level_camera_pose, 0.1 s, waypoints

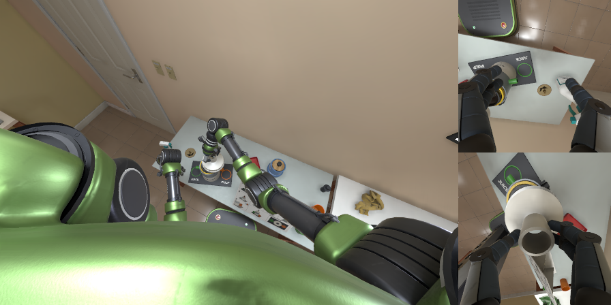R -96 801 366, -1 100 2, 61 -1 79, 40, tips 0 -28 145, 12 29 146, -12 29 146. L -322 839 305, 0 100 0, -93 0 37, 103, tips 0 60 146, 12 -60 147, -12 -60 147. Base. Camera 1116, 0 90 44, 100 0 0
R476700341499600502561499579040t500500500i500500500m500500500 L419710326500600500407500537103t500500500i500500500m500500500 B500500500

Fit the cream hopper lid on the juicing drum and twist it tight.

R467703341502600503548497588025t500515496i500488497m500487497 L419710326501600500407501536104m500499500
